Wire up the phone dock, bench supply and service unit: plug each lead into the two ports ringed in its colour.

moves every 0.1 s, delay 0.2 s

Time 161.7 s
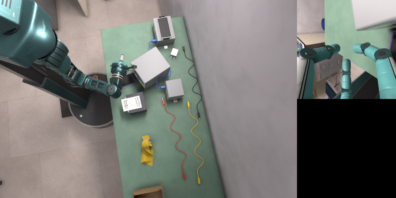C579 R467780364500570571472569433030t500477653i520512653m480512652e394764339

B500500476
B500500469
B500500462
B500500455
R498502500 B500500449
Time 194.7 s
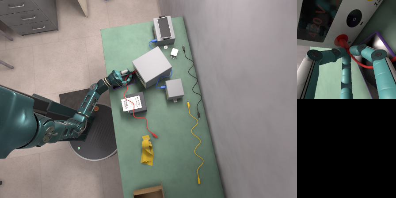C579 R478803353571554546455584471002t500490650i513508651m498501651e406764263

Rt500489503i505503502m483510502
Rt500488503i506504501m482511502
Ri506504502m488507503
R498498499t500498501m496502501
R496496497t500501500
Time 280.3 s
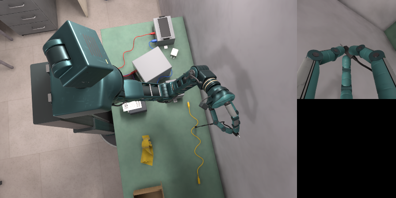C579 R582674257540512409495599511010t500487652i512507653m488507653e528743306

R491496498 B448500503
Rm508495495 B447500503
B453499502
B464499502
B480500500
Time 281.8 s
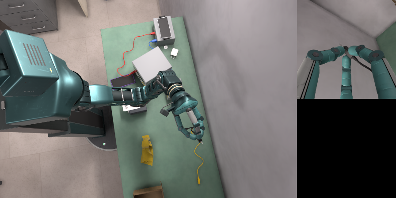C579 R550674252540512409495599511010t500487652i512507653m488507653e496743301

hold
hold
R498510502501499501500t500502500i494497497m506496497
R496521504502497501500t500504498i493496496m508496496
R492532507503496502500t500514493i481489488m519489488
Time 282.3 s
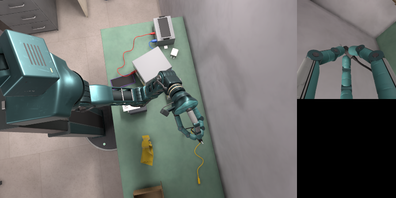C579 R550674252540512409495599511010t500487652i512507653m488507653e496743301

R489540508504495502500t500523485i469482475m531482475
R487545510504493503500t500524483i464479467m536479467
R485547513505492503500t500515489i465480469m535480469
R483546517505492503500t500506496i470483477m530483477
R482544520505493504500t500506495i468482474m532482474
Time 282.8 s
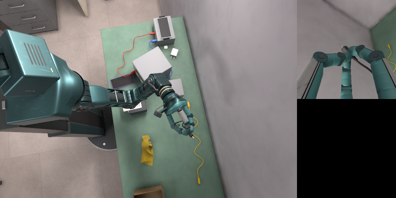C579 R545695257549519415490598516003t500504643i511506652m489506652e482754300

R479541523504492504500
R477539525504492504500t500506495m531482475
R475536527503492504500i469482475
R474534528503491504500
R472533529503490504500
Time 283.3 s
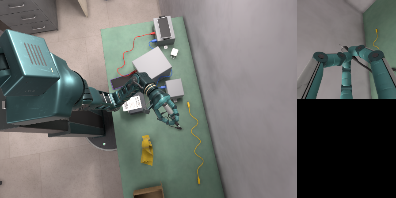C579 R535717269559529425481596522002t500503643i511506652m489506652e457764298

R472531530503490505500
R472530531504490505500
R472530532504489505500
R472530532503488506500
R472530532503487506500
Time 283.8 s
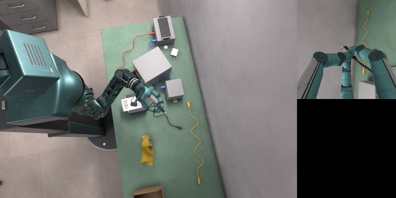C579 R520735286570538439470593522002t500503643i511506652m489506652e436766289

R471530531504485506500
R471530530503484506500
R472530530503484507500
R474530530503483507500
R475530528502483507500
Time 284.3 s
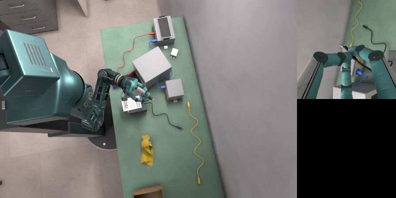C579 R505751304579547462456588517002t500503643i511506652m489506652e431764272

R476530527501483506500
R477530526501483506500
R478531525501482506500
R480532525500482506500
R482533525500483506500
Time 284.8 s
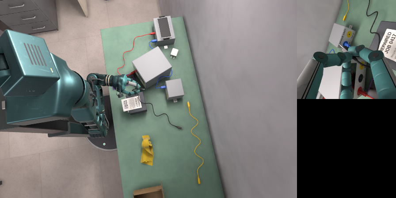C579 R493767319582556489444583503002t500503643i511506652m489506652e440762262

R483534524499483507500
R484536523499483507500
R487537520499483506500
R490536516499483505500
R492532511499483505500
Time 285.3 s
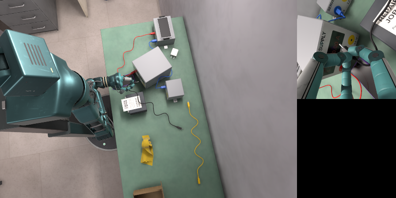C579 R483786333575565514437576483002t500503643i511506652m489506652e448760259

R493526506500485504500
R495518502500488502500
R496511500500491501500
R498505500
R499502500
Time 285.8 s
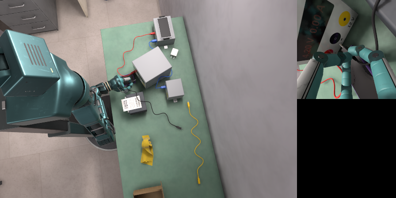C579 R480800337565569531440572466002t500503643i511506652m489506652e451757253

hold
hold
hold
hold
R501500500500500501500
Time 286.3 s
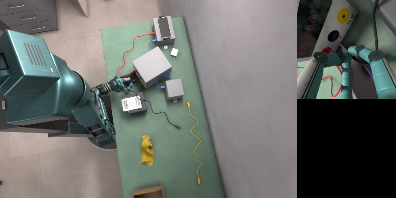C579 R479801338564569533440572464002t500503643i511506652m489506652e452756252

R504499502499500502500t500502499i474485482m525485482
R508498503498501503500t500496503i481489489m518489489
R510498505498501503500t500491505i489494494m510494494
R510498505498501503500t500487507i495497498m504498498
R509499505
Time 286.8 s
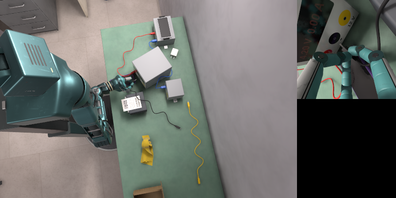C579 R481801338562572531438569464002t500502645i511507653m489507652e447756251

R507499504t500497502i490494495m510494495
R504500503t500511493i478488485m523487485
R502500501t500521486i468482474m533481474
Rt500519486i467481471m534480471
Rt500510493i470483475m531482475
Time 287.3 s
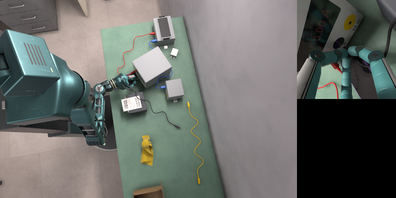C579 R485800340561574530436567463002t500497647i511506652m488507652e439757252

Rt500501499i476486483m524486483
Rt500496503i483490490m517490490
Rt500490506i491495496m509495496
Rt500488507i496498498m504497498
hold
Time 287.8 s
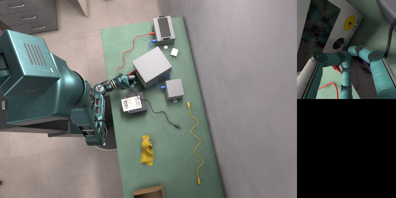C579 R485800340561574530436568463001t500501645i511506653m488507653e439757252

Rt500495502
hold
hold
hold
R499498501t500504498i490494494m512493493
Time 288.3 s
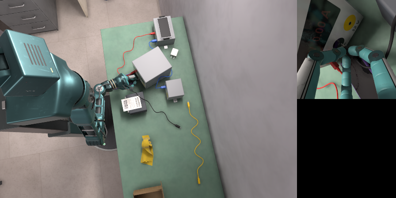C579 R485800340561574530436568463009t500490651i511507653m487507653e439757252

R498497503t500515491i476486483m525485482
Rt500525483i465480469m537479468
Rt500523483i462478464m539478463
R501500500t500514490i465480468m535480468
Rt500508494i471483476m529483476
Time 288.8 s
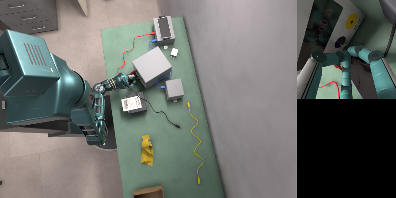C579 R485799341561574530436568463000t500501645i510506652m490506652e439757252

Rt500502499i477487484m523487484
Rt500497502i485491490m516491490
Rt500491504i493496496m507496496
Rt500489505i498499499m503498498
hold
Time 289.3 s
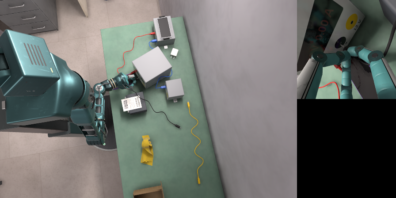C579 R485799341561574530436568463000t500500646i510506652m490506652e439757252

hold
R501501499t500510494i482490488m518489488
R502502499t500524485i470482474m530483475
Rt500530478i464479462m535480463
Rt500496502i501501501m498501501
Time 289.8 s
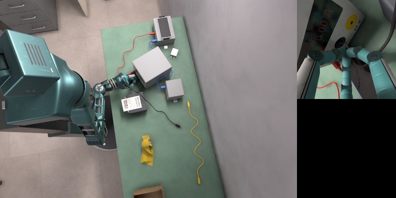C579 R485800341561574530436568463000t500492649i506504650m494503649e439757252

Rt500509495i485491490m514492490
Rt500496503i504502503m496502503
Rt500505498i491495495m508495496
Rt500516490i477487482m522487483
Rt500526482i467481469m532481470
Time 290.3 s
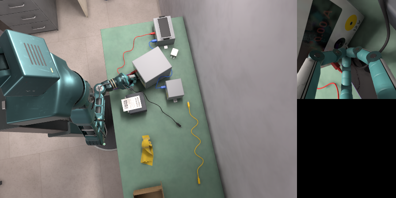C579 R485800341561574530436568463000t500491651i507504651m493504650e438757252

R498497499t500519486i474485476m526485477
R496494497t500502496i493496492m507496493
R494492496t500484502i513507501m487507502
R493491496t500480503i518510503m482510503
R494491497t500483504
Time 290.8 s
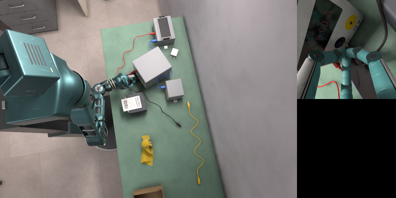C579 R484798340561574530436568463000t500492649i506504649m494503649e439757251

R494492497
R496495498i504502501
hold
R500499500
Rt500501500m501500500
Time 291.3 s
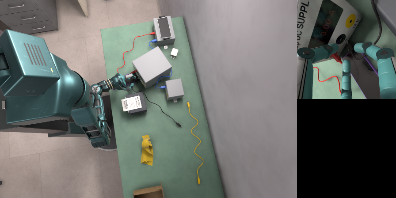C579 R481795339561574530436568463036t500474652i523513653m477513652e445756250

hold
Ri499499500
Rt500501500
R501503502501499502500t500502499i497498499m502499499
R503506506502499503500t500514495i483490492m517490492
R503508508502499504500t500503500i498499500m503499500
R503509509502499505500t500510496i487493494m513493494
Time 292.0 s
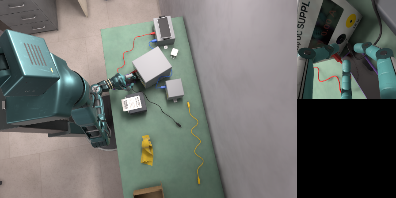C579 R481795339560574531436567463034t500475652i522513653m478513652e444756250

R504509509502498505500t500495503i507504504m494504504
R504509508503498505500t500496502
R504511506
R503512504
R503512503500500501500
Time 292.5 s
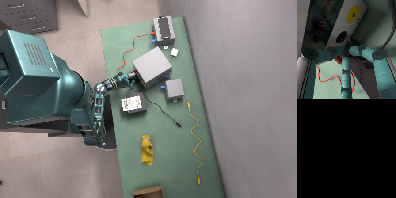C579 R483800343553577535431563464020t500480652i516509651m484509651e436757252

R503512502500500501500
R504513503
R505514503m497502501
R504512501
Rm494503503
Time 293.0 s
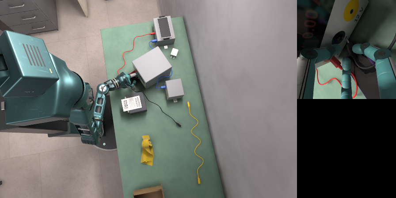C579 R484805345551578537430562465025t500478652i519511653m484509651e433758254

Rm493504503
Rm492504504
Rt500501500i499500500m494504503
R502505501497497498500t500504498i496497498m500500501
R500501501497492497500t500511495i487492493m510494495
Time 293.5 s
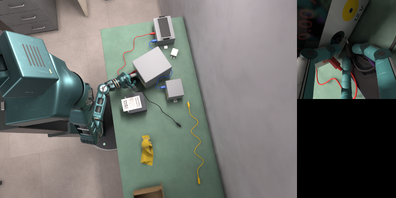C579 R485805345550578538430562465025t500478653i519511652m484509651e432758254

R500500501496489495500t500518491i478487487m518490489
R501502500495487494500t500516493i480488488m517490489
R501503500496490495500t500491504i505503503m492504504
Ri506504504m490506506
R502505500i506504504m488507507
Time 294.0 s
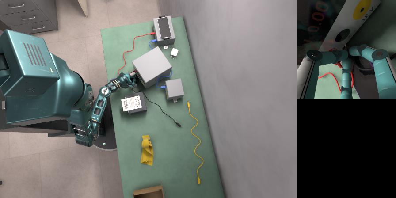C579 R484805346548577543441564451004t500495645i513508650m490506648e427756252

R503508501i504502502m489506505
R503508502t500499501i500500499m491505504
R502506501m492504503
R502506500
R502506500
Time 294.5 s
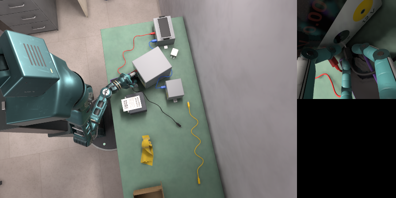C579 R485806346548576543442565450023t500479652i518511653m484509652e424756253

Rm491505503
hold
Rt500501500m494504503
Rt500505500i497498501m501499502
Rm502499501
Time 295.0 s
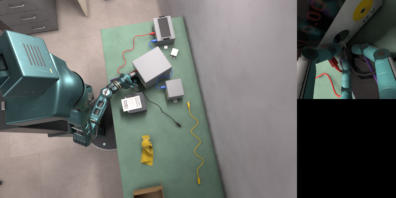C579 R485806346548576544442565450023t500480652i518510652m484509652e424756253

Rt500505500i497498501m503498501
Rt500504500i496498500m503499501
Rt500507497i492495496m507496497
Rt500519489i476486484m523487485
Rt500529480i464479469m534480470
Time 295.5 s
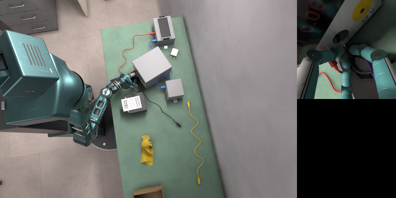C579 R485807346548576543443565450012t500486652i514508653m488507652e424756253

Rt500522486i467481474m531482475
hold
Ri469482475m530483476
Rt500518488i469482476m529483477
Rt500517488i470483476
hold
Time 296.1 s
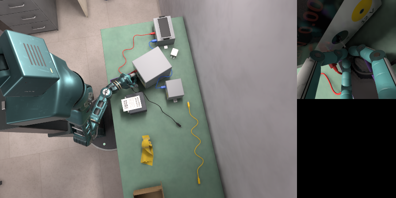C579 R485807346548576543442564450004t500494649i512507651m490506650e424757253

Rt500517489i470483477m528484478
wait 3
R500500499500501499500
R500498497501502498500
R500496496502502497500
R500495496503502497500
R500495497503501497500t500516489i471483478m528484479
R500496498502501497500
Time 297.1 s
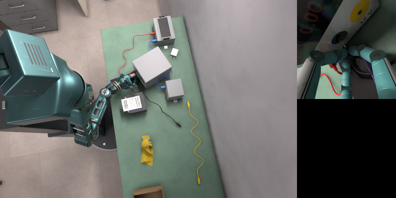C579 R485806345551575543443567452004t500494649i512507651m490506651e426756252

R499497498502502497500
R499497498502502497500
R500498498503502497500
R500499498503502497500
R499499499502501496500
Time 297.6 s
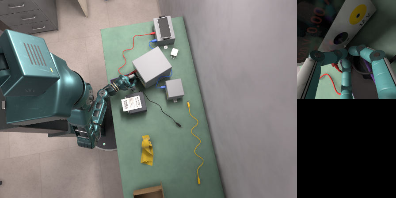C579 R485804344556570545446572456004t500494649i512507651m490506651e430755249

R499499499502501496500
R499499499503502497500t500516490i472484479m527484479
R499499499503502497500
R500499499502501497500
R500499498502501496500
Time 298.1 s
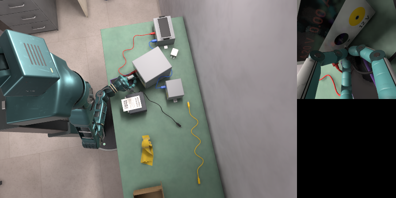C579 R485803343562564546449577462004t500494649i512507651m490506651e436755248

R499499498503502496500t500515490m526485480
R499499499503502497500i473484480
R500499499503502497500
R499499499502501497500t500514491i473485481m525485481
R499499499502501496500
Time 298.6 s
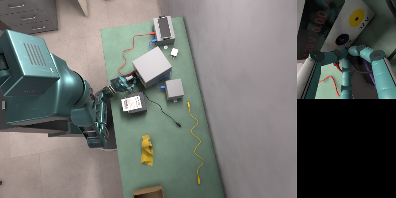C579 R484802342567557548453582467004t500494649i512507651m490506651e441756249

R499499499503501496500
R499500499503501497500
R500501499502502497500i474485481m525486482
R500500500502502496500
R500500500502501496500
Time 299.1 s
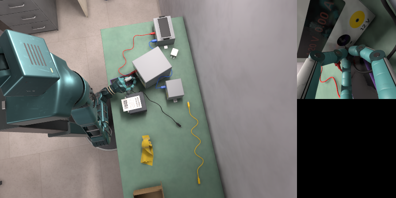C579 R484802342571550549458586472005t500494649i512507652m490506651e446757251

R500500500503501496500
R500501499503501497500
R499501500502501497500
R499500500502501496500
R500500500502501496500
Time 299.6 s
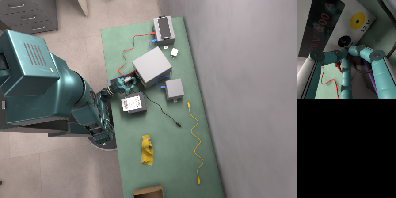C579 R484802341576543549464590477005t500494649i512507652m490506651e448758255

R500501499502501497500
R500501499502501497500
R500500500502501497500t500513492i475485482m524486483
R500500500
hold
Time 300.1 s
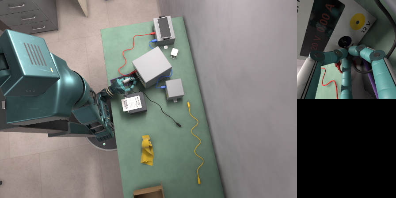C579 R484802341579536549469593481005t500494649i512507652m490506651e449759258

hold
hold
R502501498
R504501497i476486483m523487484
R504501498
R502500500
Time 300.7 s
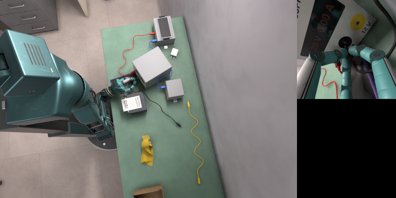C579 R484802341580534549471594482005t500494649i512507652m490506651e449760259

R501500501t500512492
hold
hold
hold
R501500500t500513492i475485482m524486483
